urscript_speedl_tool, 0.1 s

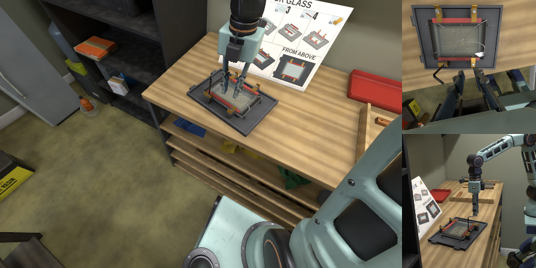R 97 373 405, 1 100 0, 88 -1 -48, 28. Base. Head 30 58. Camera 1393, 0 85 53, 100 0 0

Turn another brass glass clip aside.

speedl(in_tool([-0.004, 0.044, 0.137, 0.01, 0.00, 0.69]), a=5)
rq_move(203)
set_base([0.000, 0.000, 0.00])
set_head([0.00, 0.00])
